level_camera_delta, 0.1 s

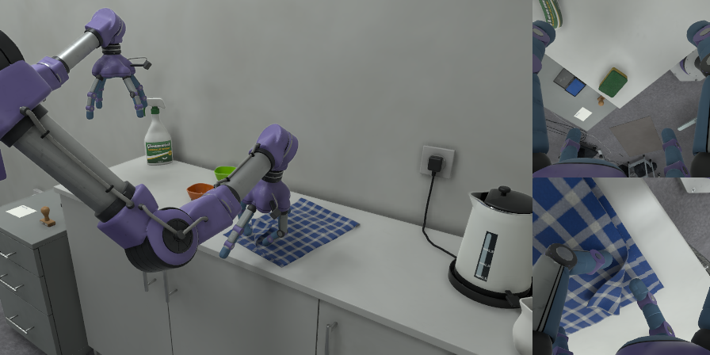R -21 572 1016, -18 98 11, -81 -21 55, 40, tips 0 -30 179, 146 0 157, 0 30 179, -146 0 157. L -503 326 1450, 0 100 0, 82 0 -58, 195, tips 0 110 179, 110 0 179, 0 -110 179, -110 0 179. Camera 600, 0 37 93, 100 0 0

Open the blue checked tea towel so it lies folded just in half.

R485501512500500500501t500500500i500500500m500500500r500500500 L500500500
